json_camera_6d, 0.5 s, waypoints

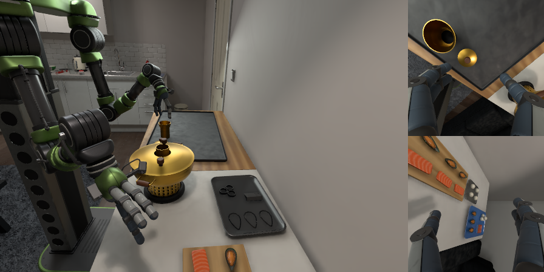R -123 183 394, 65 69 -32, 31 -62 -72, 126, tips 0 -75 146, 12 74 147, -12 74 147. L -219 -117 1080, 5 94 33, 69 21 -69, 88, tips 0 53 146, 12 -52 147, -12 -51 147. Camera 547, 4 -91 -42
{"right": {"position": [-0.123, 0.183, 0.394], "rotation": [0.691, -0.369, 0.622, 0.312, -0.623, -0.717], "gripper": 0.126, "thumb": [0.000, -0.075, 0.146], "index": [0.012, 0.074, 0.147], "middle": [-0.012, 0.074, 0.147]}, "left": {"position": [-0.219, -0.117, 1.080], "rotation": [0.720, -0.263, 0.643, 0.693, 0.209, -0.690], "gripper": 0.088, "thumb": [0.000, 0.053, 0.146], "index": [0.012, -0.052, 0.147], "middle": [-0.012, -0.051, 0.147]}}

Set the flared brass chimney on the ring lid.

{"right": {"position": [-0.123, 0.183, 0.394], "rotation": [0.690, -0.371, 0.622, 0.314, -0.621, -0.718], "gripper": 0.126, "thumb": [0.000, -0.075, 0.146], "index": [0.012, 0.074, 0.147], "middle": [-0.012, 0.074, 0.147]}, "left": {"position": [-0.236, -0.116, 1.184], "rotation": [0.588, -0.319, 0.743, 0.807, 0.283, -0.518], "gripper": 0.088, "thumb": [0.000, 0.053, 0.146], "index": [0.012, -0.051, 0.147], "middle": [-0.012, -0.051, 0.147]}}
